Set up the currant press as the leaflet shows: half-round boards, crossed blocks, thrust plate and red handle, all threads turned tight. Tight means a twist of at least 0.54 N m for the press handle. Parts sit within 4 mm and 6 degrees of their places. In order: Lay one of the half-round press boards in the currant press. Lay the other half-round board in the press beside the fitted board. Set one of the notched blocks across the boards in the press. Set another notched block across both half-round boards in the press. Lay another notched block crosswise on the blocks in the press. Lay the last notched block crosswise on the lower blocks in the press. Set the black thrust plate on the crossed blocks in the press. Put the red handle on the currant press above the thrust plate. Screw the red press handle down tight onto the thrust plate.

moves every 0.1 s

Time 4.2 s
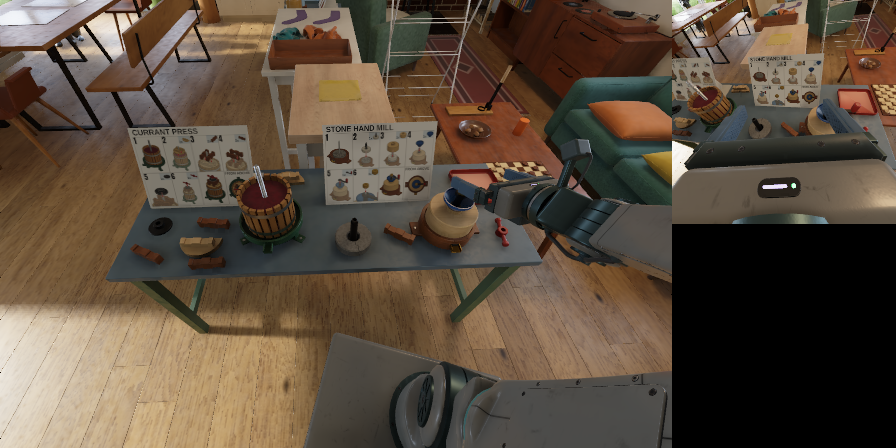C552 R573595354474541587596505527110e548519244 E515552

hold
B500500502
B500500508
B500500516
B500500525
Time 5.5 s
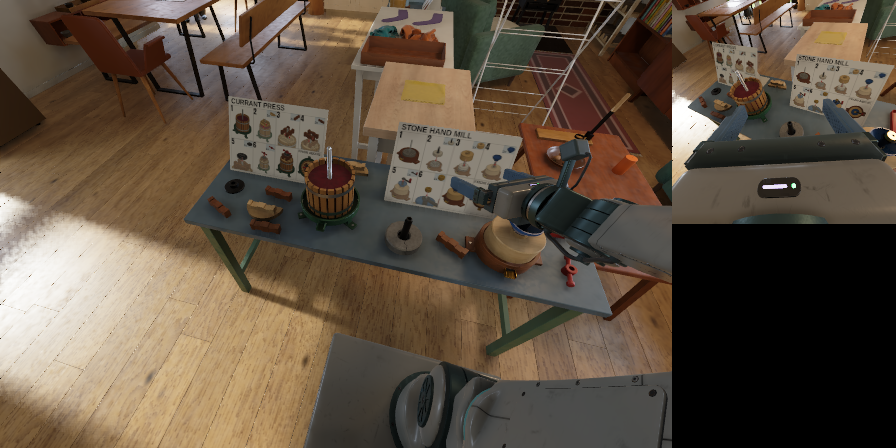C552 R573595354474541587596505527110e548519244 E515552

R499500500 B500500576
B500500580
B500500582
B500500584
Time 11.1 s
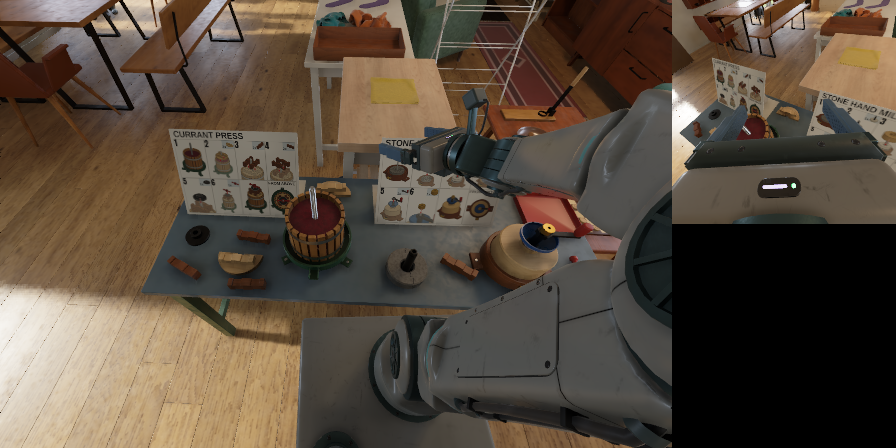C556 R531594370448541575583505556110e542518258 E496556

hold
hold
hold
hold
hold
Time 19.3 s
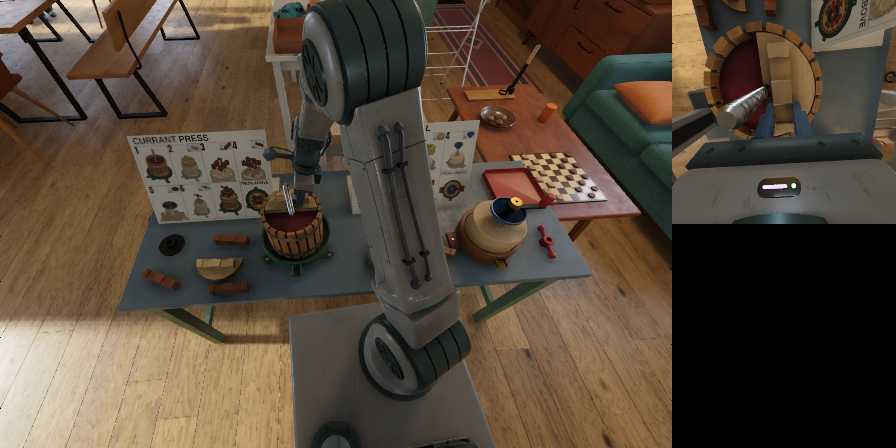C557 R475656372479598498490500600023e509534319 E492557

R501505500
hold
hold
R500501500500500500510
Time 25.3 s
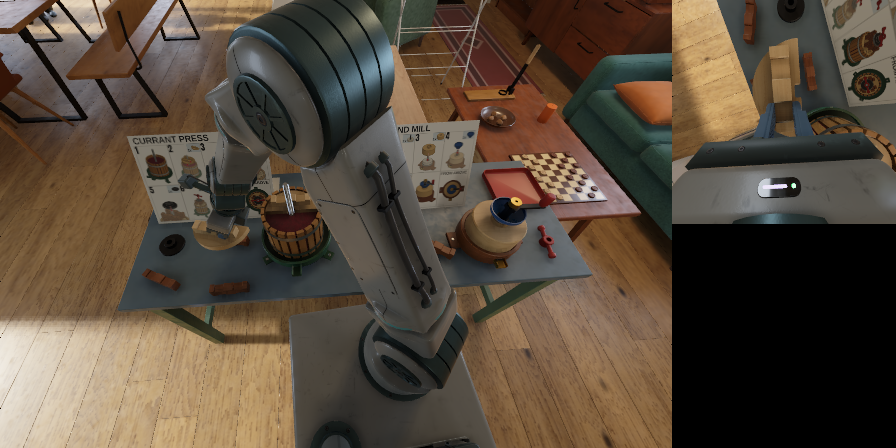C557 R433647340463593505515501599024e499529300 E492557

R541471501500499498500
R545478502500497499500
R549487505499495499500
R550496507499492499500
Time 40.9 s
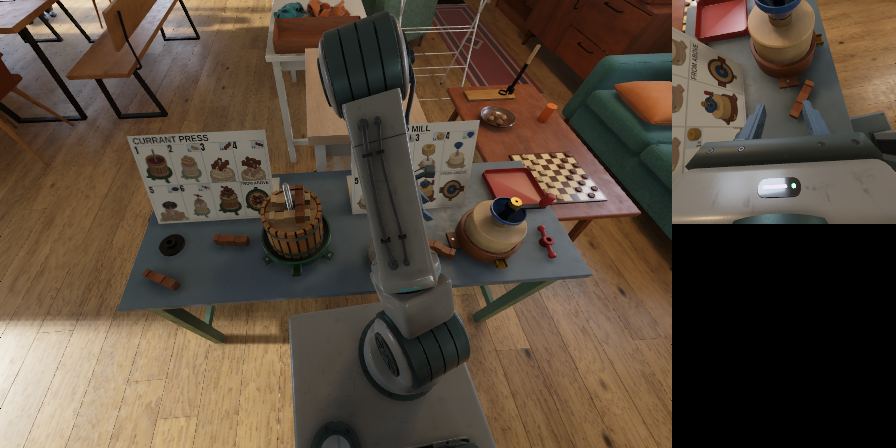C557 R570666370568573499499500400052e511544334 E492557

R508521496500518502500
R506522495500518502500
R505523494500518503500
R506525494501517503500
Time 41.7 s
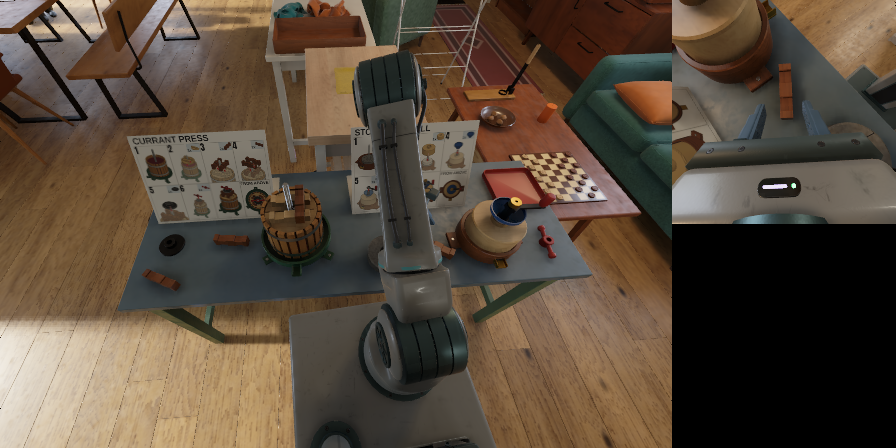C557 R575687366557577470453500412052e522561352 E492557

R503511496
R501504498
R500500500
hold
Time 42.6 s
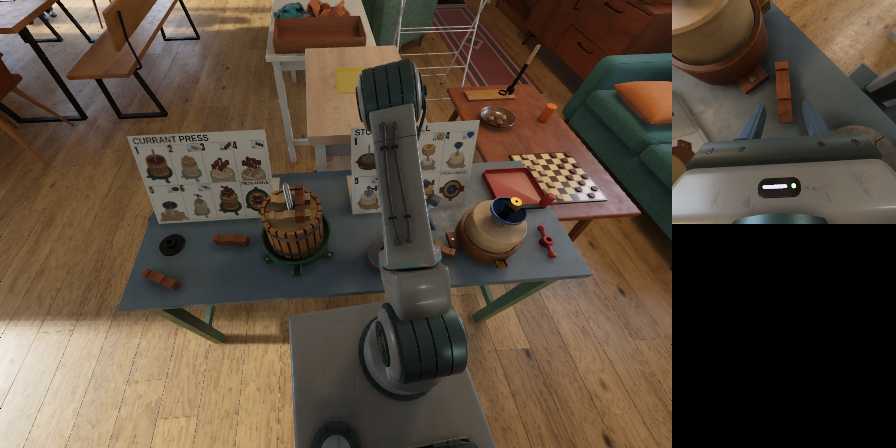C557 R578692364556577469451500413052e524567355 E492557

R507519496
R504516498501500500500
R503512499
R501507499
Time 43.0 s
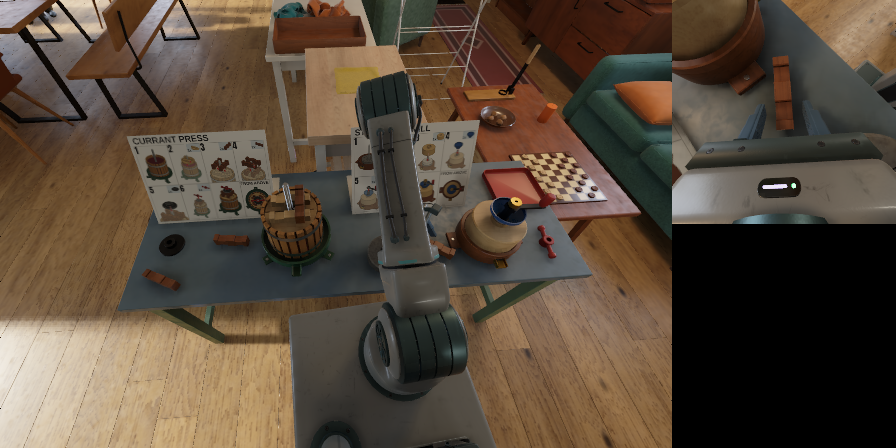C557 R580699363556577469451500413052e524573358 E492557

R501502500500500500460
R500500500500500500460
R500499500500500500465
hold
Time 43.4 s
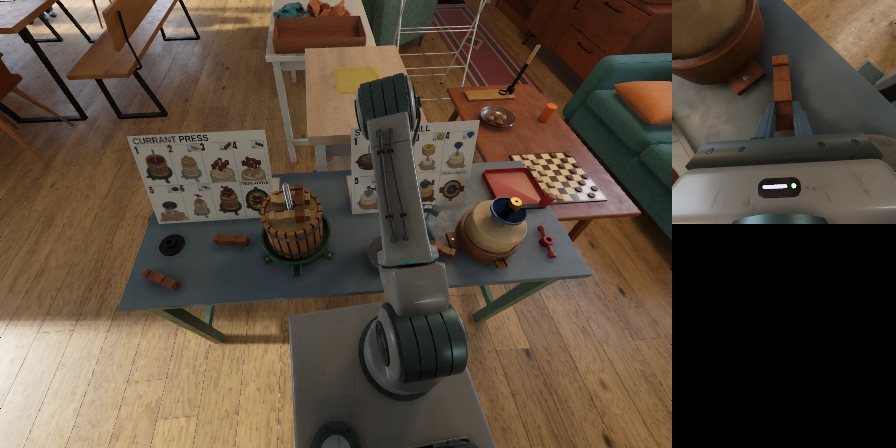C557 R580700363556577469451500413023e524573358 E492557

R499497500
R496489504500498500500
R491479509500495500500
R484468515500490500500
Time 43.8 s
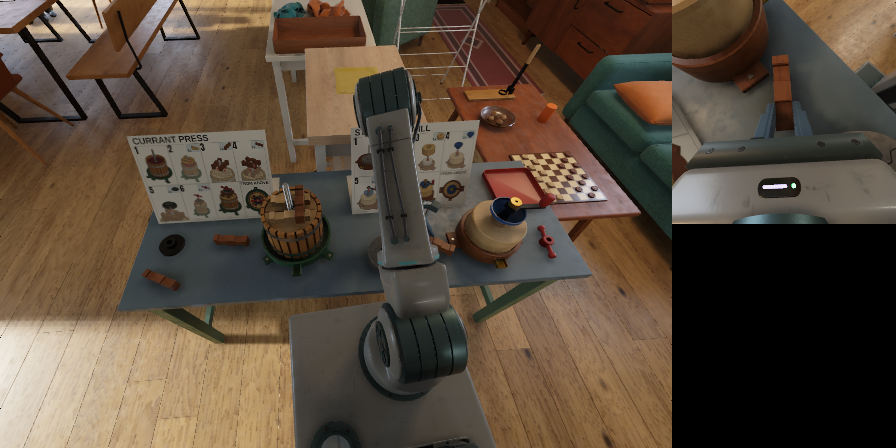C557 R578695365557577471454500411023e523569356 E492557

R477460520500487500500
R474457522499486500500
R473458522499485499500
R471460523500484499500
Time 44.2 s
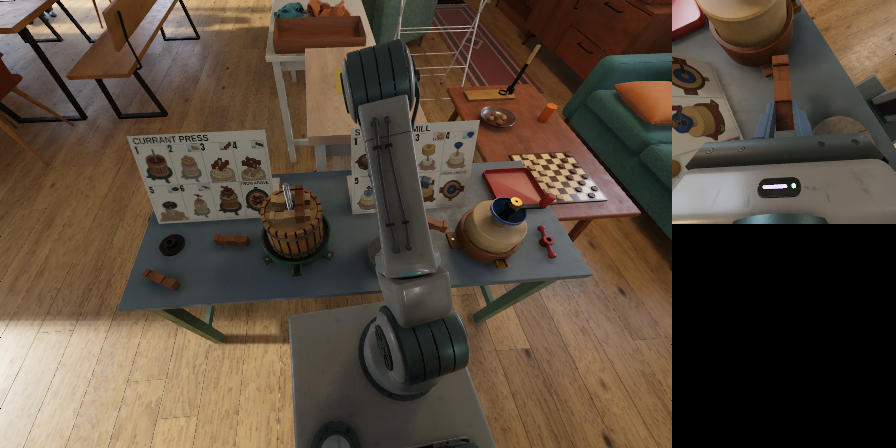C557 R567677373562577484474500403023e517554345 E492557

R468461523500484499500
R467461522500484500500
R466462521500484500500
R464464520500483499500
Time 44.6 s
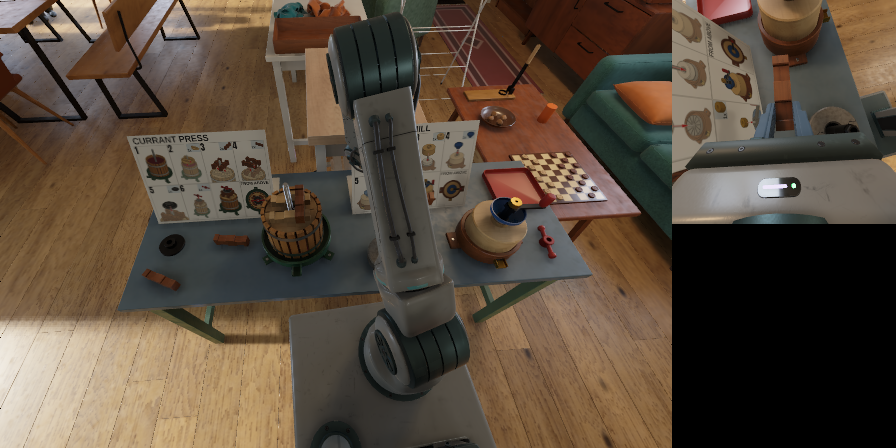C557 R553660383564577500499500400023e513543333 E492557

R462466519500483499500
R460467517500483500500
R457469516500483500500
R455472514500483500500
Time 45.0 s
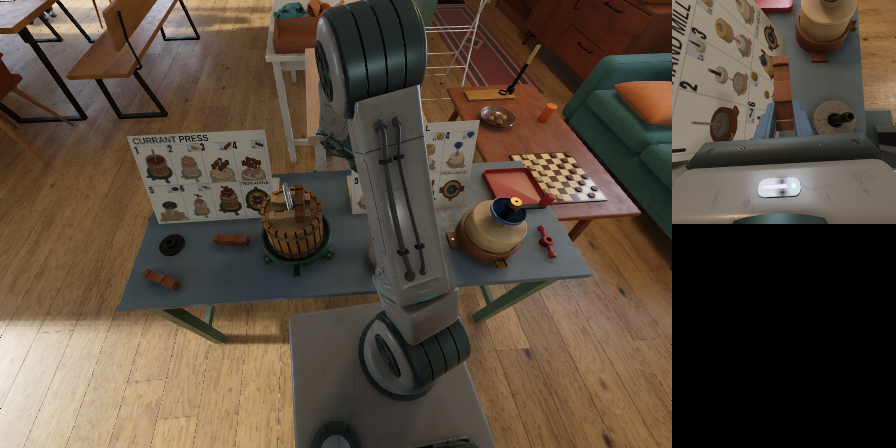C557 R535646390562577516525500403023e511536323 E492557

R452476512500482500500
R450479509500482500500
R448481506500483499500
R447485503500483499500
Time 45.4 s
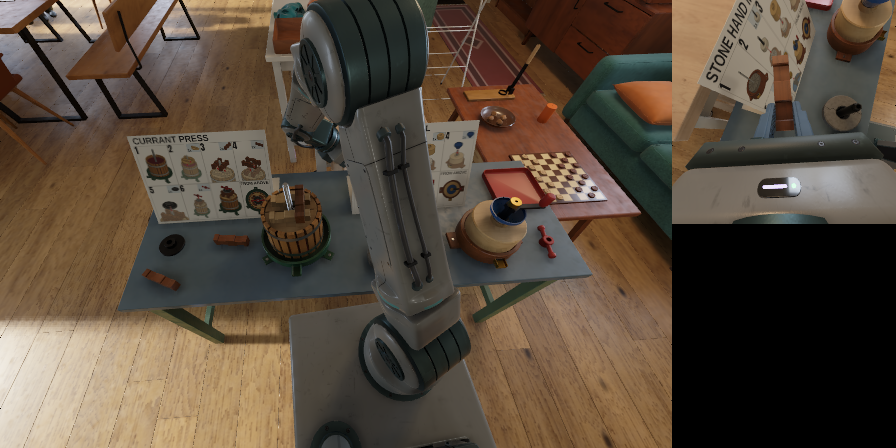C557 R513636394556576532550500413023e508533316 E492557

R446489500500483500500
R445491497500483501500
R445493495501483500500
R445496492501483500500
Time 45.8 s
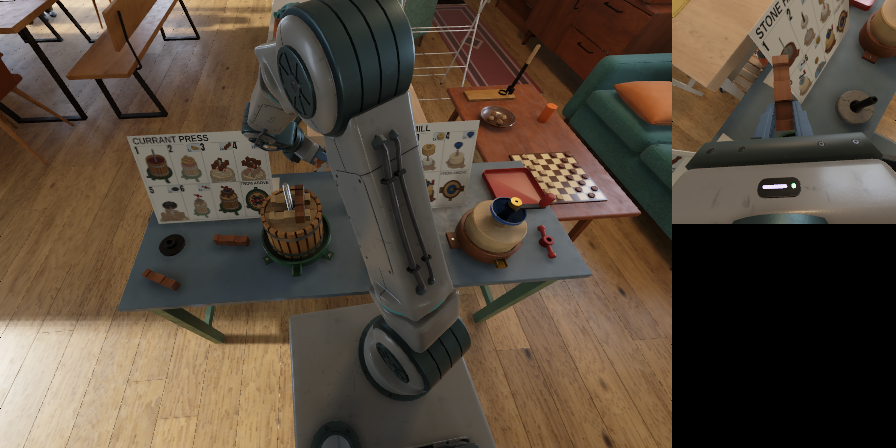C557 R489632392546576546570500429023e504532312 E492557

R446499488500483500500e486501489
R447501484500482500500
R449502480500482501500
R456503476499482501500
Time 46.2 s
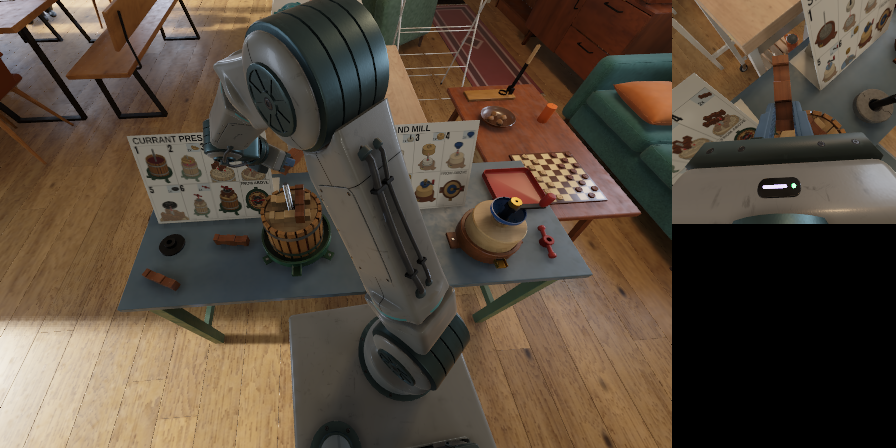C557 R466632385532576557587500450023e499532307 E492557

R464503472499482500500
R474502467500481500500
R484503464500481501500
R497505464499482501500
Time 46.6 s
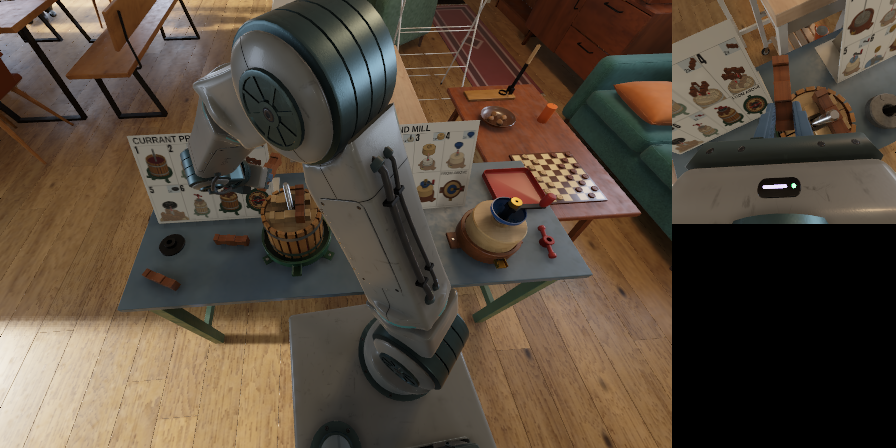C557 R454633371515576563597501477023e500529300 E492557

R506508466499482500500
R511513472499483500500
R513517479499485500500
R512518488500488500500
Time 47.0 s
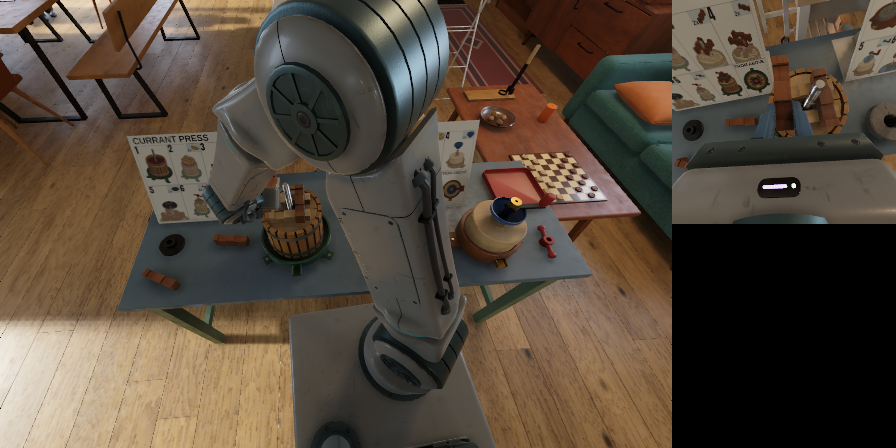C557 R458639359498577564600501502023e506524294 E492557

R508516495500491500500
R504509498
hold
hold
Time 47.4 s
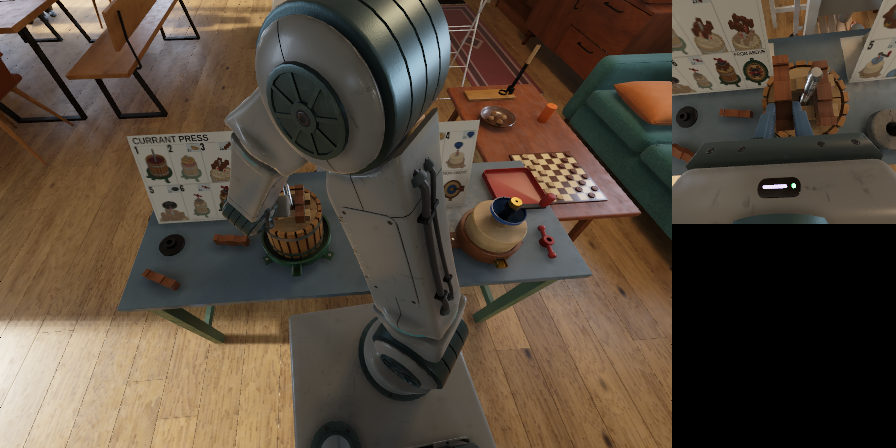C557 R461643357493577563600501510023e506525294 E492557

hold
R504503502
R507506503
R507507503
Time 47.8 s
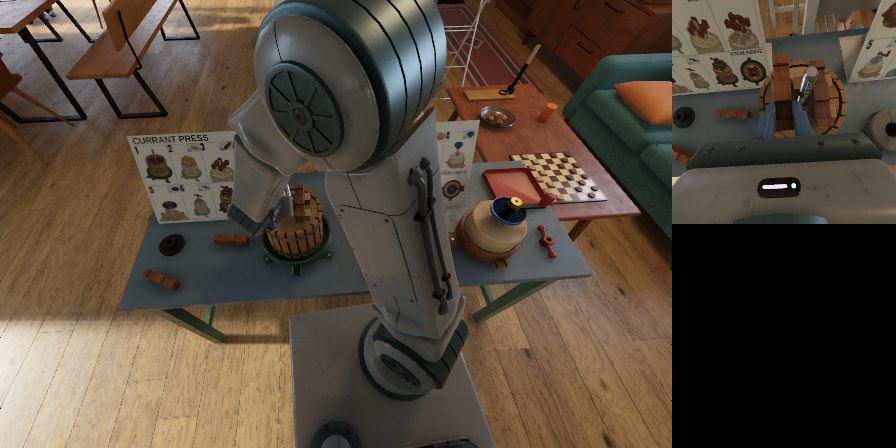C557 R462645358493577563600501510023e505525295 E492557

R504506502
R502506500
R501507500
R500508500
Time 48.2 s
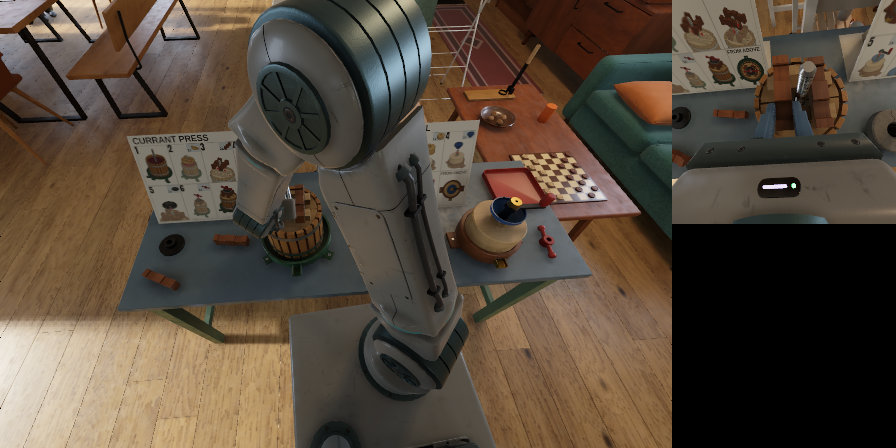C557 R463648358493577563600501510023e504526297 E492557

R500508500
R500507499
R500505499
R500503500
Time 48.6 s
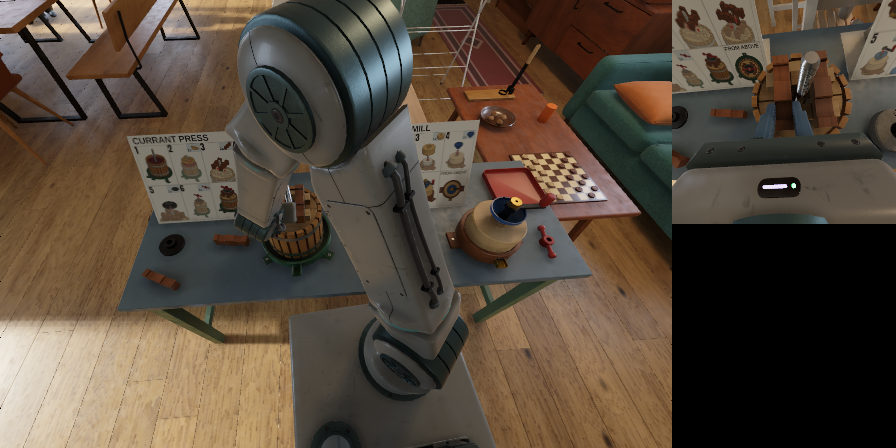C557 R463650358494577564600500510023e501528299 E492557

hold
hold
R500501500499500500510
R500500500
hold
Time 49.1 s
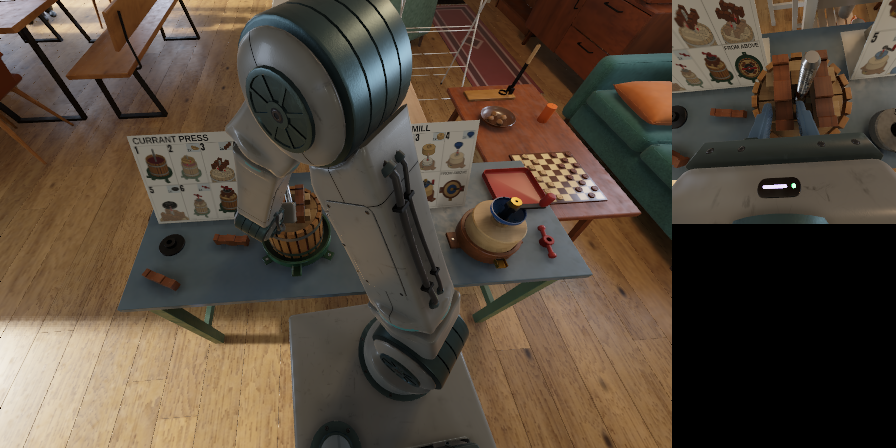C557 R463651358494577563600500510033e501528299 E492557

R500498500
R500494498
R500489496
R501483494
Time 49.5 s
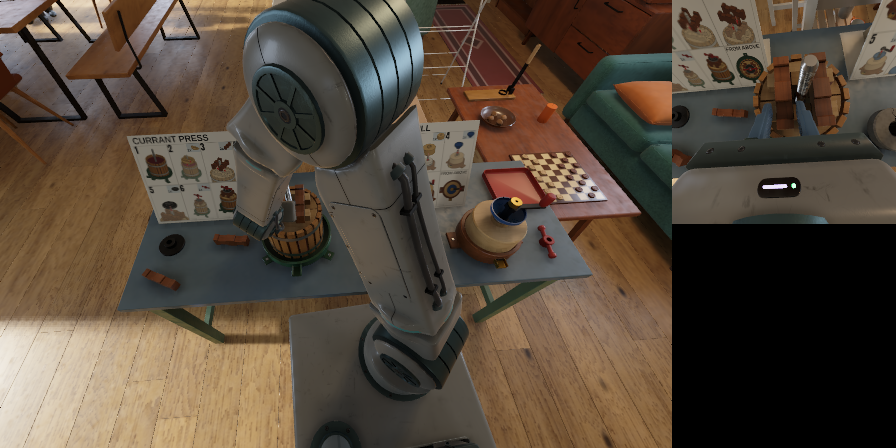C557 R463648357493577563600501510033e503526297 E492557

R499478493500499500500
R488480490500495500500
R475486486500490500500
R461495483500487499500
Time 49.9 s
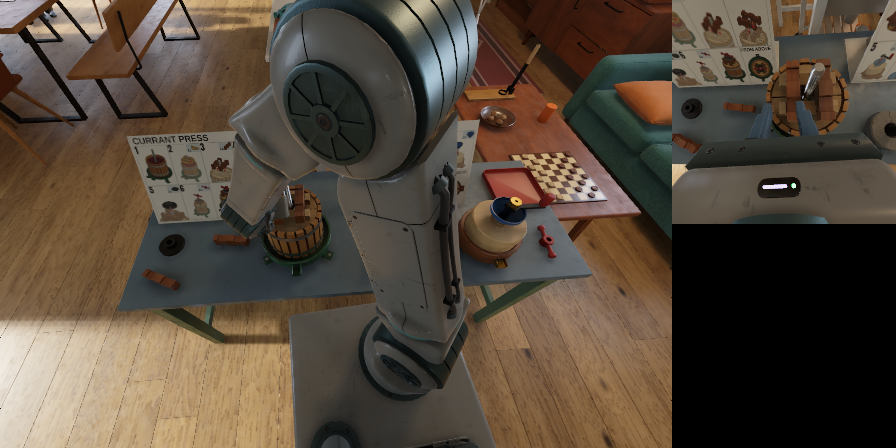C557 R458640353489577562598500517033e509523291 E492557

R451502481500485500518
R449510481501484500500
R450516481501484500500
R452522482501483501500
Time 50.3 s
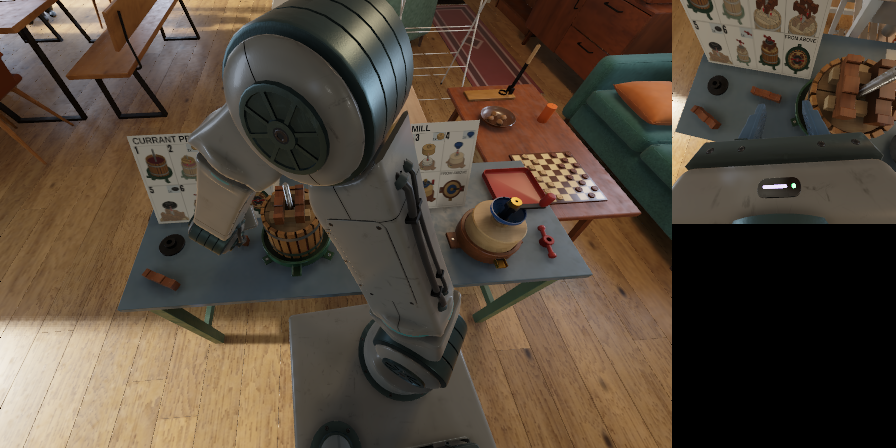C557 R437644344475577559592499539051e499527293 E492557

R453527482501482501500
R455531483501482501500
R456532484501482501500
R457533485500482501500
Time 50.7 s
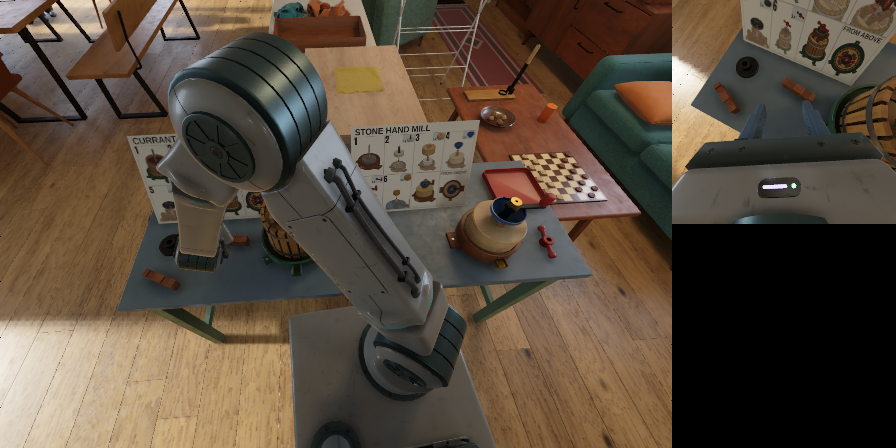C557 R417656336460576551578499562051e485536300 E492557

R458533484500482501500e471529517
R457531483500482501500
R456530483499483500500
R456529485499484499500
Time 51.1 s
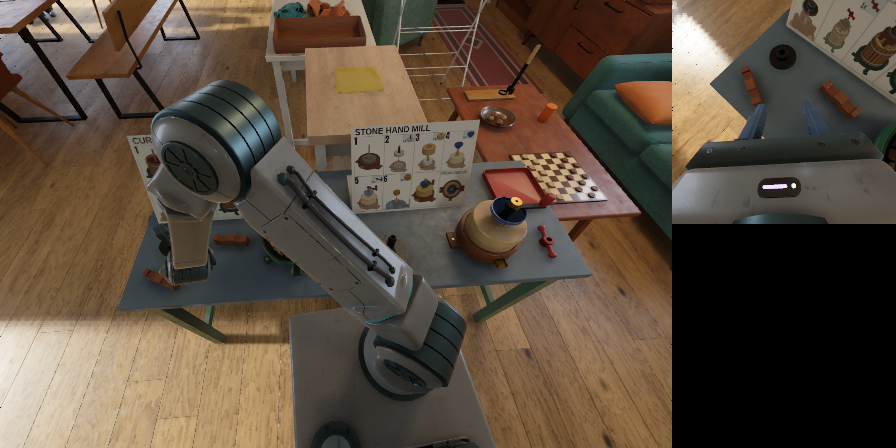C557 R398670329448576539559500580051e473549306 E492557

R456530485499484499500
R460530488499485500500
R467530492500486500500
R477526497500489500500
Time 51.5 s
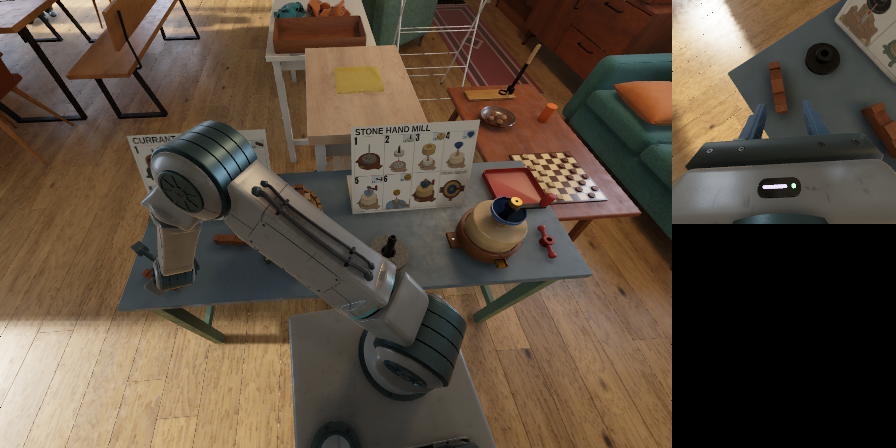C557 R381683323442577526540500592051e463564310 E492557

R486520500500493500500
R494511502500497500500
hold
hold
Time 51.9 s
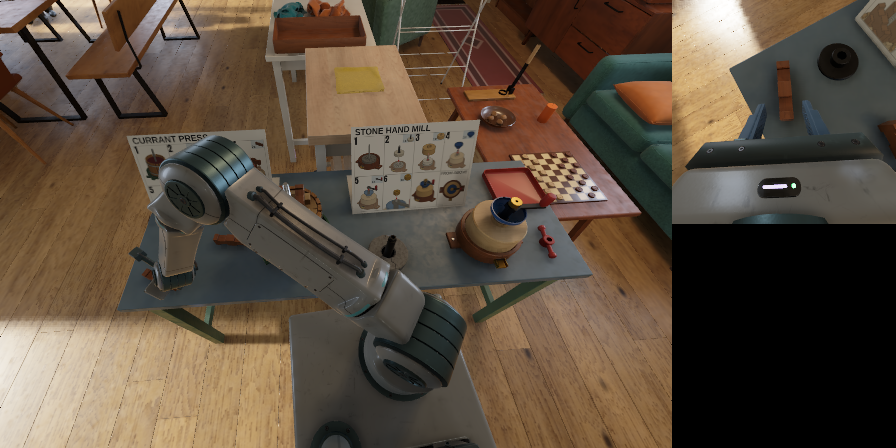C557 R377689323440577522534500594051e461570313 E492557

hold
R496507503499499500500
R492514505
R492519505e492518503
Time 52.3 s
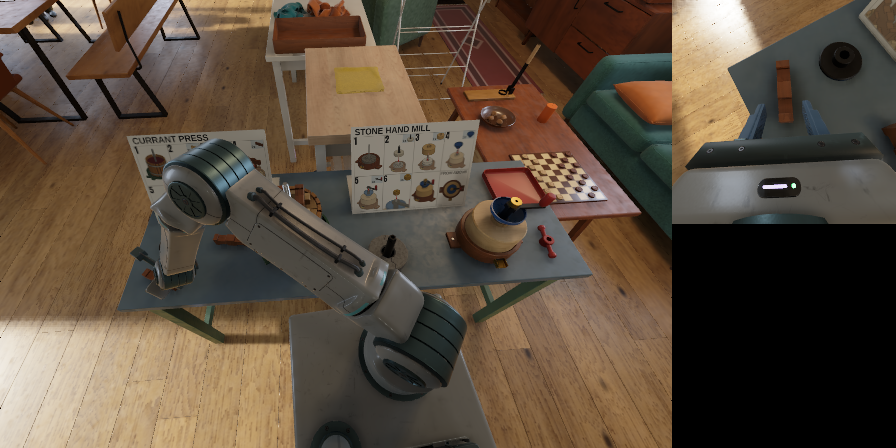C557 R375692324440577521533500594051e460574315 E492557

R494518504e492518502
R496515502e495515503
R497511501e497511503
R499506500e498507502
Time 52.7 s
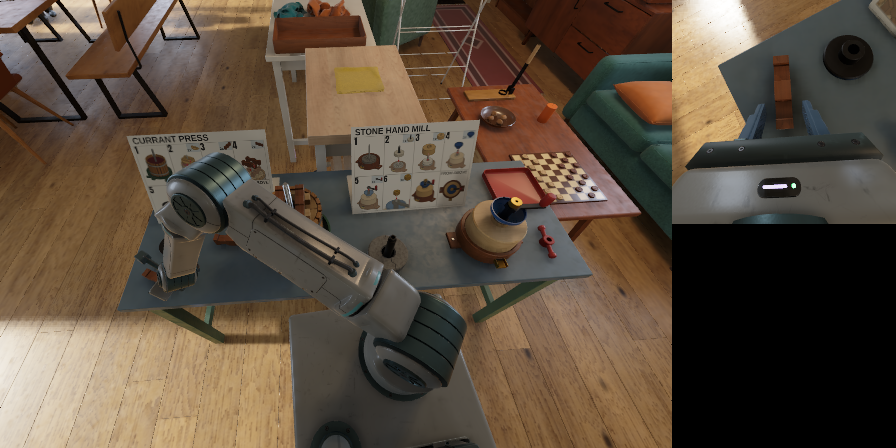C557 R373699325440577521533500594051e457580316 E492557

R499502501500500501460e499503501
R500500501500500500460e500500500
R500499500500500500466e500500500
hold
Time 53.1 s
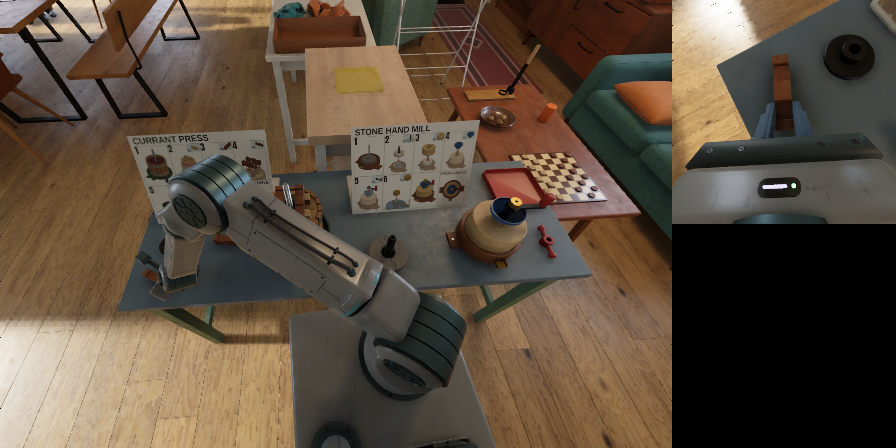C557 R373699325440577521534501594023e457581316 E492557

R501497500
R503488501
R507477502500499500500
R514465504500500499500
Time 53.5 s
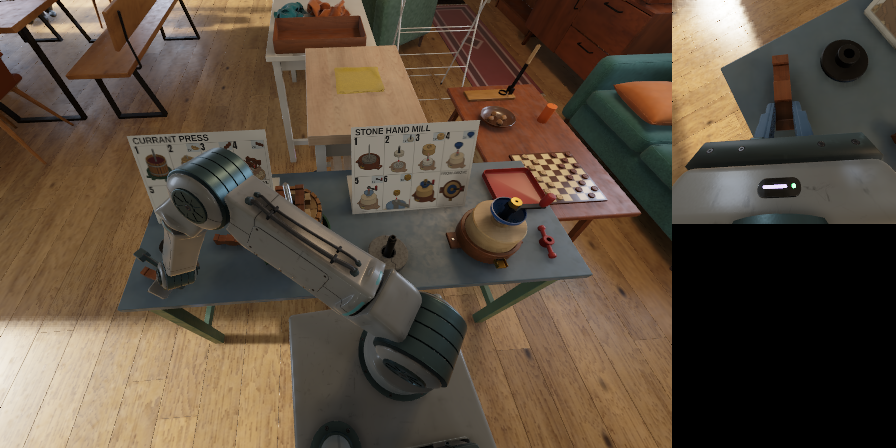C557 R374694325440577521533501594023e459576316 E492557

R520457506499501499500
R524454507499502498500
R526454507499502498500
R527455506499502498500
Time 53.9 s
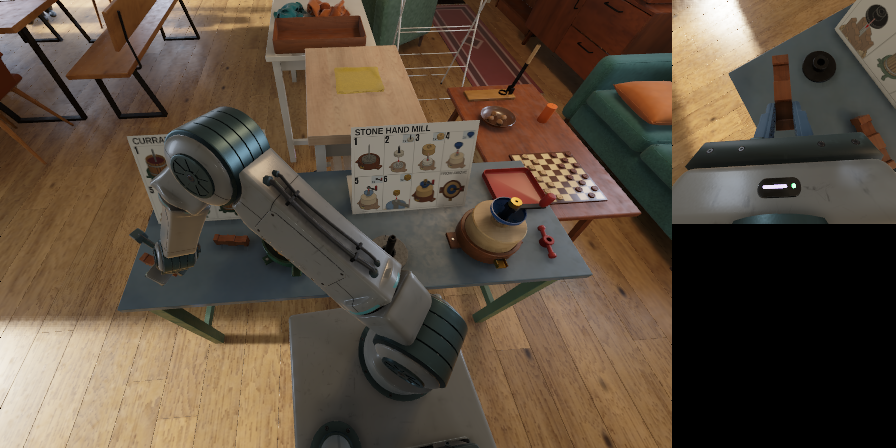C557 R384675328442579521535501594023e469558313 E492557

R530456506499502498500
R532458506499502497500
R533459505499501497500
R535461504499499497500
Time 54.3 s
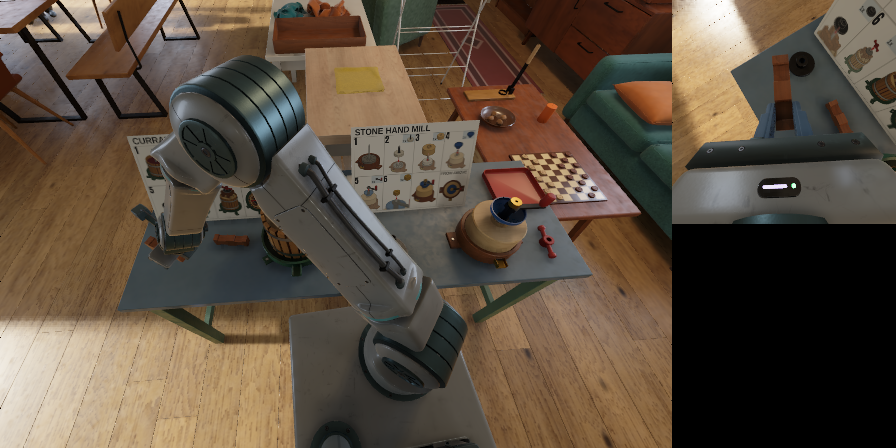C557 R398657331445581521537501593023e483540305 E492557

R538463504498498497500
R541466503498497496500
R542468502498496496500
R544471503499495497500e542479488
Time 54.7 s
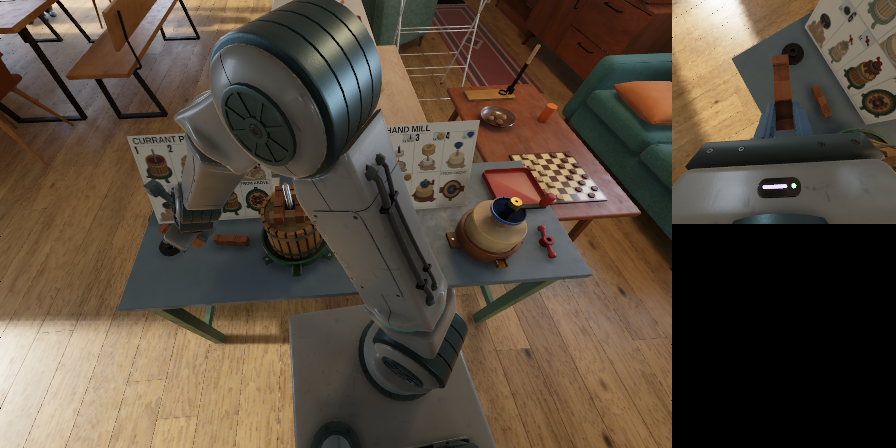C557 R415642332448584517533501594023e499528297 E492557

R547475505499494497500
R549479507499493498500
R548482507499492499500
R549486511500491500500
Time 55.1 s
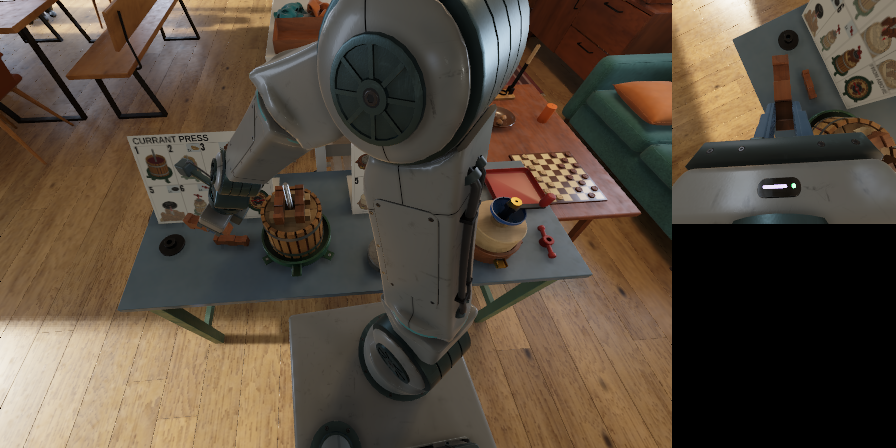C557 R435632335449585512523501597023e517521293 E492557

R549490514500490501500
R549494516500490503500
R548498518500490504500
R547502521500490505500
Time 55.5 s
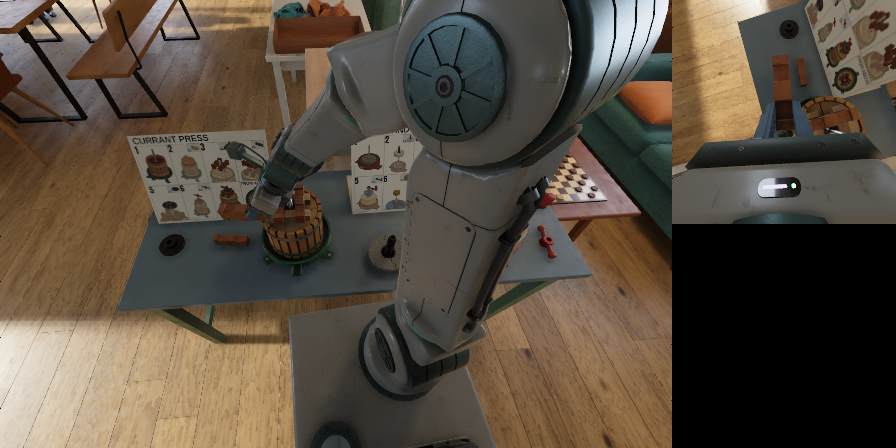C557 R456629342444583504509501600023e527519290 E492557

R545505523500490506500
R540510523500491506500
R534514521500491505500
R522516516500493503500
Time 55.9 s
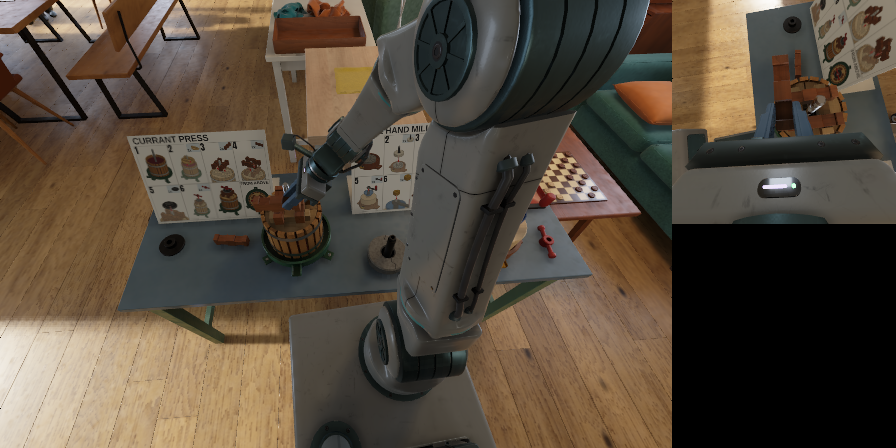C557 R473633352437578495494501600023e531522301 E492557

R512516511500495501500
R504510505
hold
R500499500501500500500
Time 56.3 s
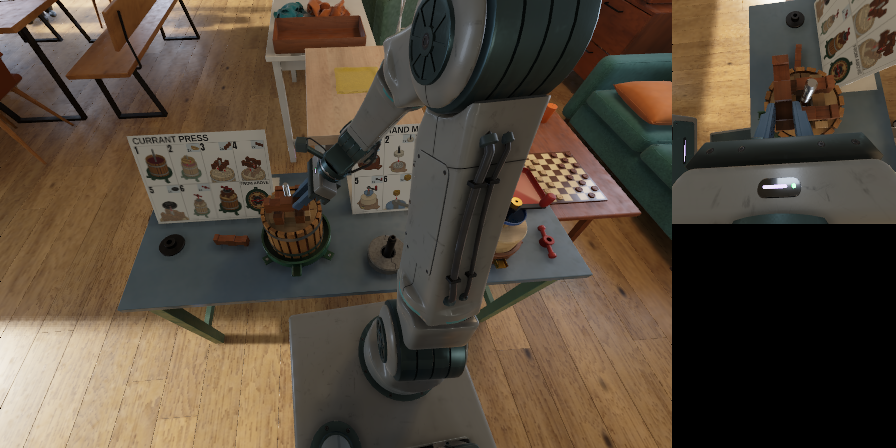C557 R476637355437577492490501599023e531524307 E492557

hold
hold
R500503504
R500506507500500501500
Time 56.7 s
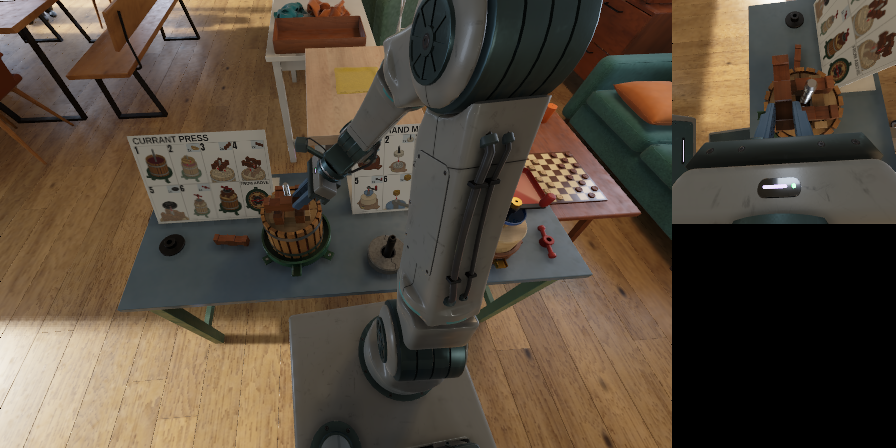C557 R476638356437577493490501599023e531524308 E492557

R500507507
R500506504
R500506501
R500508500
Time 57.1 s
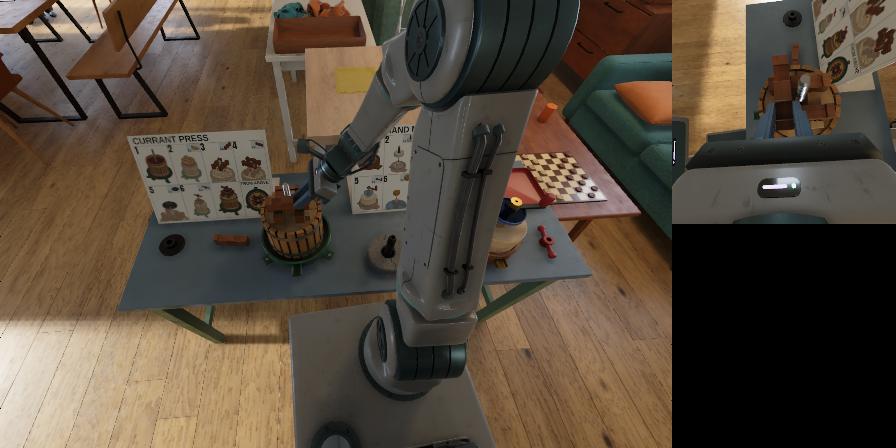C557 R476640358436576493490500599023e531526312 E492557

R500508500
R500508500
R500507500
R500505500
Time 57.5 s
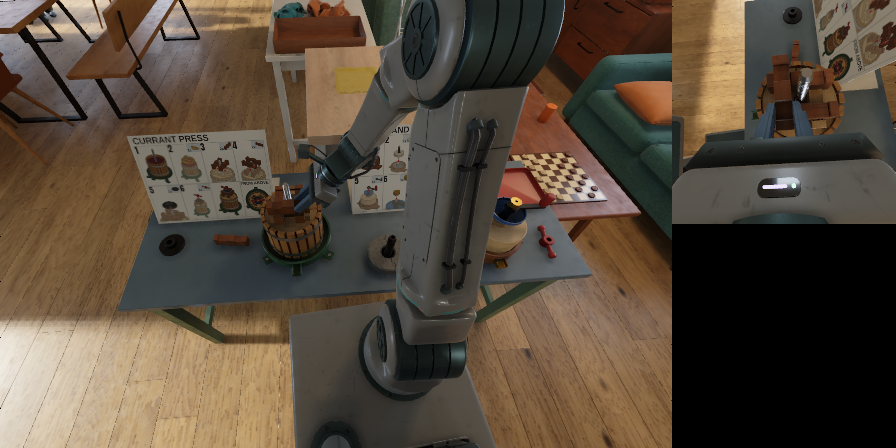C557 R476644358436576493490501599023e531527315 E492557

R500503500
hold
hold
R500501500500500500510
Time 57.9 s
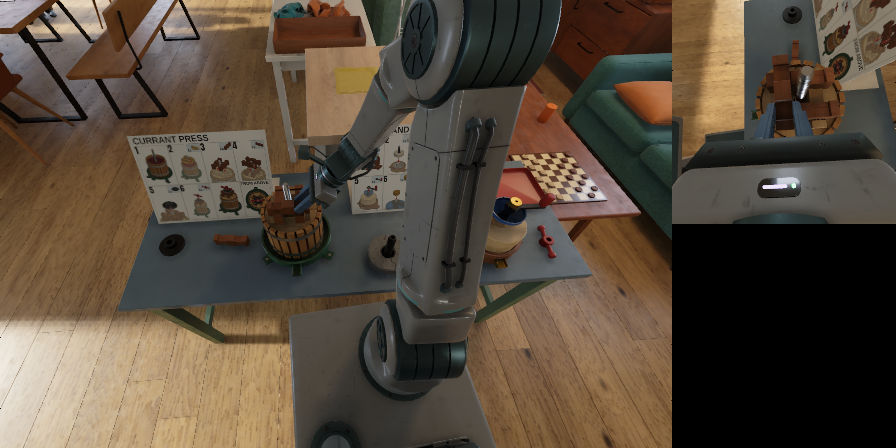C557 R476644358436576493490501599023e531528316 E492557

R500500500
hold
R500498499
R501494500
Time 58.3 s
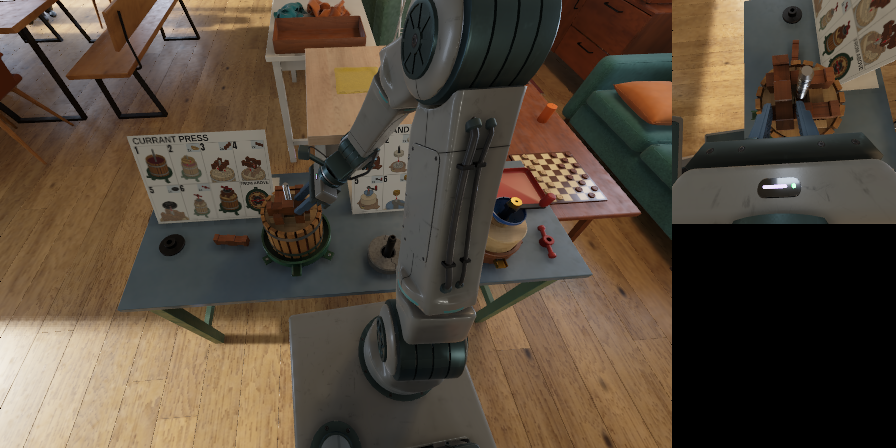C557 R476644358436576493490501599033e531528315 E492557

R503489500
R506482500
R507476501
R506470501500501499500
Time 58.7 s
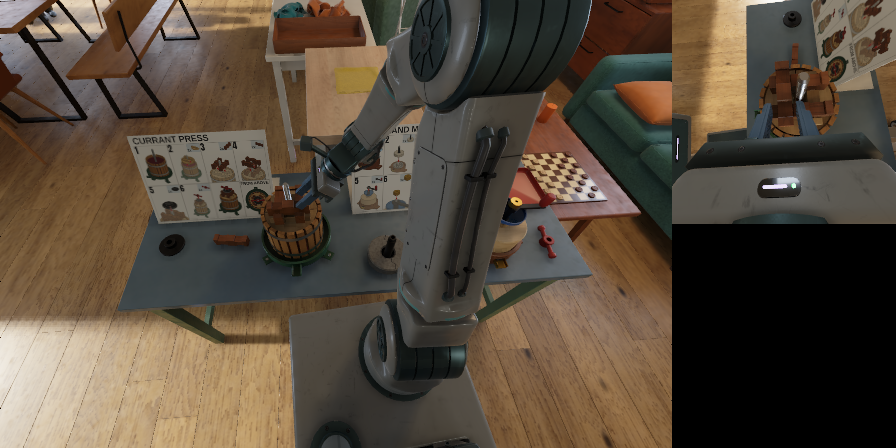C557 R478637358436576493490500599033e532525309 E492557

R501467502
R486467504500501496500
R470472506500502493500
R458486507500502492500
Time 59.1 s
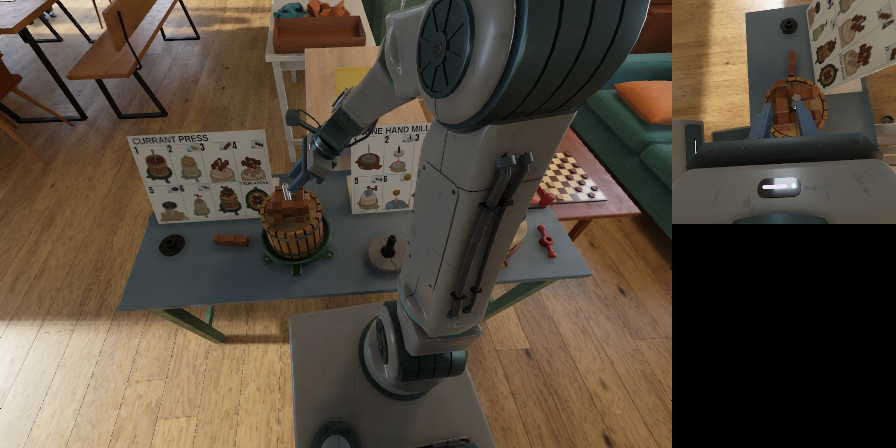C557 R472623360440580495492501600033e530521299 E492557

R453500508501502491519
R454513508501503489500
R456521507501503488500
R459528506501503487500
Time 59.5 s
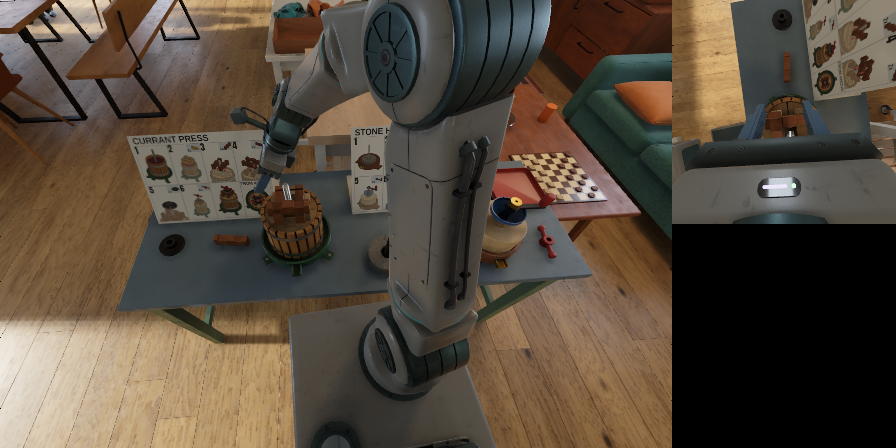C557 R453628362454589497495501600052e520524306 E492557

R463534506501503487500
R468538504500502488500
R472541502500502488500
R475544501501502488500
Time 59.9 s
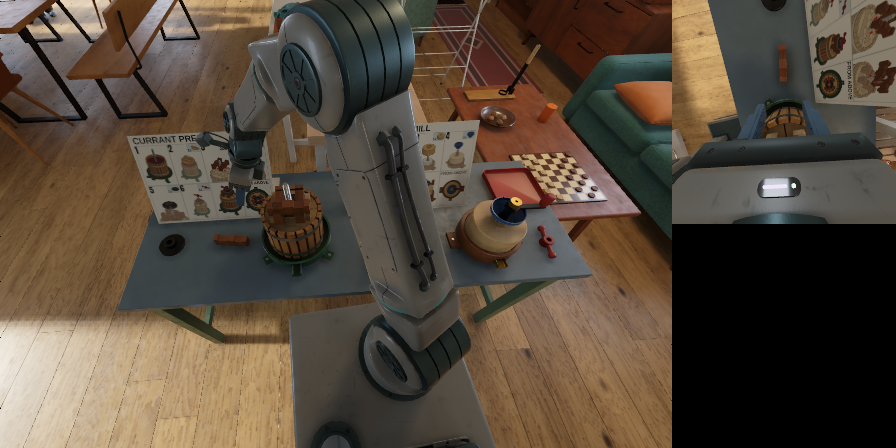C557 R438644364472596499499501600052e502534314 E492557

R477546500501502489500
R480546499500502490500
R482547498500502490500
R484548497500501491500
